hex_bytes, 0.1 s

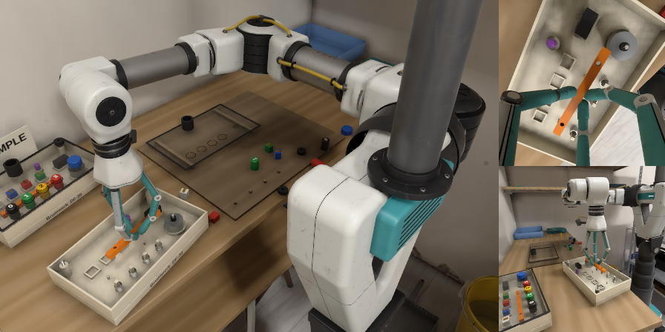R -220 629 557, 1 100 0, 84 -1 -55, 9, tips 0 -14 200, 7 6 198, -7 6 198. Base. Camera 711, 0 64 77, 100 0 0

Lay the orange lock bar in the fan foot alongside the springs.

7D67FD87680C8017DAFFF800800800800800800800800800800800800
